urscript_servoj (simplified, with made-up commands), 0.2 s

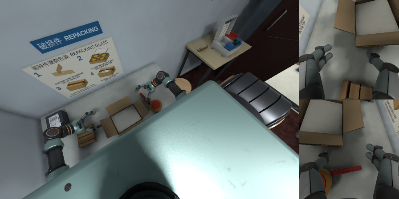R joints 1 17 86 64 -79 -13, 460 -179 159, 17 72 -68, 97 0 24, 85, tips 0 -52 146, 12 50 147, -12 50 147. L joints 2 18 84 66 -79 -15, 462 187 158, 17 -72 -67, -97 1 -24, 84, tips 0 51 145, 12 -50 146, -12 -50 146. Torso joints 880. Base. Camera 105 -34 860, 37 -24 -90, -54 -84 0
right: servoj([0.0174, 0.2971, 1.4968, 1.1218, -1.3771, -0.2304])
right: rq_move(84)
right: set_thumb([0.000, -0.052, 0.146])
right: set_index([0.012, 0.050, 0.147])
right: set_middle([-0.012, 0.050, 0.147])
left: servoj([0.0281, 0.3142, 1.4716, 1.1472, -1.3811, -0.2548])
left: rq_move(84)
left: set_thumb([0.000, 0.051, 0.145])
left: set_index([0.012, -0.050, 0.146])
left: set_middle([-0.012, -0.050, 0.146])
set_torso([0.880])
set_base([0.000, 0.000, 0.0000])

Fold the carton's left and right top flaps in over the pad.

right: servoj([0.0175, 0.2895, 1.4998, 1.1136, -1.3780, -0.2272])
right: rq_move(83)
right: set_thumb([0.000, -0.051, 0.146])
right: set_middle([-0.012, 0.051, 0.147])
left: servoj([0.0274, 0.3079, 1.4753, 1.1405, -1.3817, -0.2514])
left: rq_move(83)
left: set_thumb([0.000, 0.052, 0.145])
left: set_index([0.012, -0.051, 0.146])
left: set_middle([-0.012, -0.051, 0.146])
set_base([0.000, 0.000, 0.0002])
